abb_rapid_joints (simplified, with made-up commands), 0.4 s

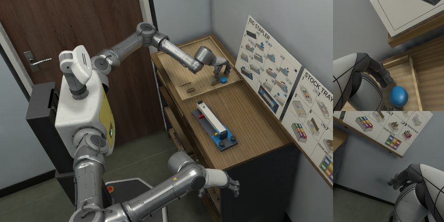R joints 50 104 -42 111 -91 58 -150, 532 -421 254, 0 0 -100, 100 -1 0, 104, tips 9 -10 133, 25 112 135, 7 113 135, -11 113 131. L joints 56 67 -70 102 41 -74 93, 703 404 50, 0 0 -100, -81 -58 0, 51, tips 13 -17 134, 25 -85 136, 7 -85 136, -11 -44 71. Torso joints 711. Base. Camera 442 -1109 1428, -4 69 -72, 99 -9 -13
T_ROB_R: MoveAbsJ [50.2,104.3,-41.8,111.2,-90.6,58.2,-150.0], v10, fine, tool0;
T_ROB_R: g_MoveTo 103.7;
T_ROB_R: Set_thumb [8.8,-10.0,133.1];
T_ROB_R: Set_index [24.9,112.3,134.9];
T_ROB_R: Set_middle [6.5,112.7,135.3];
T_ROB_R: Set_ring [-11.4,113.1,131.3];
T_ROB_L: MoveAbsJ [56.5,67.0,-69.8,102.1,41.4,-74.0,93.4], v10, fine, tool0;
T_ROB_L: g_MoveTo 50.9;
T_ROB_L: Set_thumb [13.1,-17.4,134.2];
T_ROB_L: Set_index [25.4,-84.6,135.6];
T_ROB_L: Set_middle [6.9,-84.6,135.7];
T_ROB_L: Set_ring [-10.6,-43.9,71.3];
Set_torso [711.1];
Set_base [0.0,0.0,0.0];

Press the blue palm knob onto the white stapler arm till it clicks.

T_ROB_R: MoveAbsJ [50.0,104.3,-41.9,111.3,-90.7,58.0,-149.9], v10, fine, tool0;
T_ROB_L: MoveAbsJ [56.0,65.3,-71.4,99.4,39.9,-72.0,94.1], v50, fine, tool0;
T_ROB_L: g_MoveTo 53.4;
T_ROB_L: Set_thumb [13.1,-16.6,134.2];
T_ROB_L: Set_index [25.4,-85.1,135.6];
T_ROB_L: Set_middle [6.9,-85.0,135.7];
T_ROB_L: Set_ring [-10.6,-43.9,71.4];
Set_torso [712.8];
